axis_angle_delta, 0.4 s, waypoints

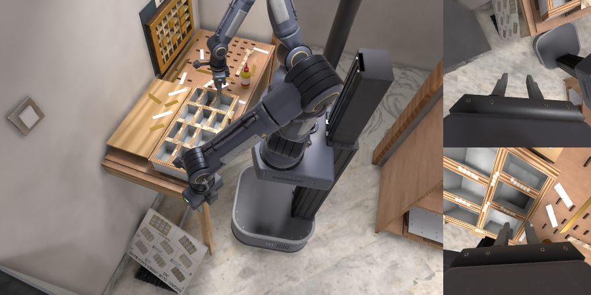R 354 -157 946, 0 0 -100, 34 -94 0, 31. L 279 425 1052, 0 -1 -100, -58 -81 1, 40. Base. Camera 151 770 1879, 12 -55 -83, -98 -19 -2

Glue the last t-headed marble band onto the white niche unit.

right position: -3.0 -14.3 0.1; rotation: -0.01 0.00 1.00 23.5
left position: 0.0 0.0 0.0; rotation: 0.98 0.22 -0.01 0.1
base: 0.0 0.0 0.0
